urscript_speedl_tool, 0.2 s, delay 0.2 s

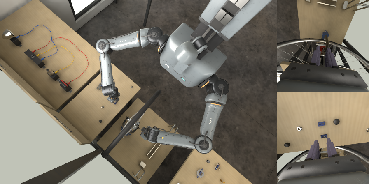R -45 1367 321, 1 100 -3, 65 1 76, 27. L 196 1336 58, -8 99 7, -67 0 -74, 21. Base. Camera 1458, 11 95 28, 99 -11 0

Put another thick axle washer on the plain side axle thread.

speedl(in_tool([0.004, 0.000, 0.037, 0.00, 0.00, 0.00]), a=5) # right
rq_move(181) # right
speedl(in_tool([-0.030, 0.002, 0.013, 0.02, 0.00, -0.01]), a=5) # left
rq_move(255) # left
set_base([0.000, 0.000, 0.00])
